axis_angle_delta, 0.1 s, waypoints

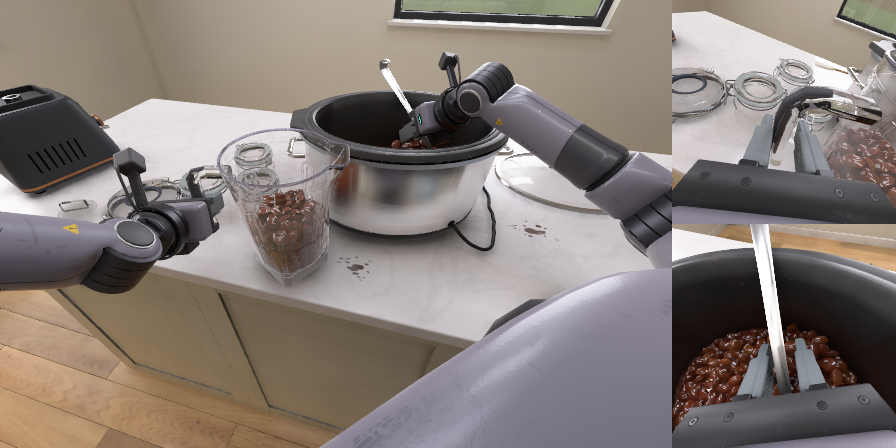R 581 -492 150, 74 -12 -66, -16 -99 0, 30. L 588 -52 130, 79 -48 -38, -49 -87 8, 29. Camera 131 -42 439, 65 -37 -67, -50 -87 0

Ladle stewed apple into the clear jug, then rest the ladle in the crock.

right position: 0.1 0.0 0.2; rotation: 0.14 -0.99 -0.01 0.7
left position: 0.1 0.2 0.0; rotation: -0.39 0.02 -0.92 0.6; gripper: 0.0
